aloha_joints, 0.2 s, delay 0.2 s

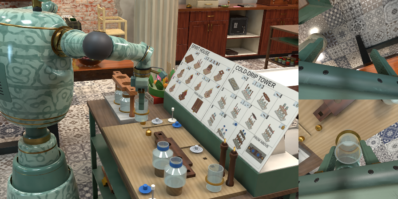R joints 72 119 -80 137 116 -87 -86, 219 -467 989, 0 0 -100, -76 -65 0, 54. L joints 81 82 -63 120 138 -126 107, 375 397 1064, 0 0 -100, -43 90 0, 110. Torso joints 341. Base. Camera -720 -1333 1520, 70 61 -37, 67 -74 2
[1.421, 1.428, -1.106, 2.088, 2.413, -2.199, 1.874, 1.00, 1.257, 2.085, -1.390, 2.389, 2.017, -1.527, -1.506, 0.49, 0.341, 0.000, 0.000, 0.000]

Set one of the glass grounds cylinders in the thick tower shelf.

[1.420, 1.430, -1.105, 2.089, 2.412, -2.196, 1.872, 1.00, 1.173, 1.735, -1.140, 2.407, 2.107, -1.749, -1.120, 0.43, 0.342, 0.000, 0.000, 0.000]
